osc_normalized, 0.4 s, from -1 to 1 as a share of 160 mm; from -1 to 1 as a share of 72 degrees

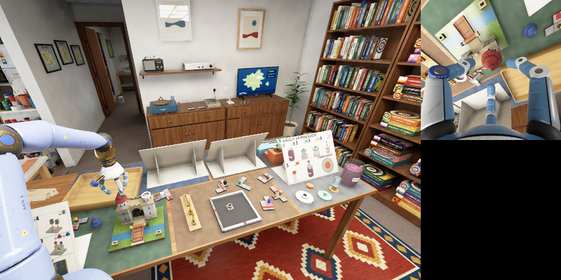R 496 -59 227, 0 0 -100, 88 48 0, 64, tips 0 -40 146, 34 20 147, -34 20 147. Base. Camera -207 -302 801, 85 -24 -47, -29 -96 -2

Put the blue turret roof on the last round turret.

[0.000, 0.003, 0.041, 0.000, -0.001, -0.017, 0.08, 0.000, -0.018, 0.000, 0.011, 0.001, 0.000, -0.015, 0.006, 0.000, 0.000, 0.000, 0.000]
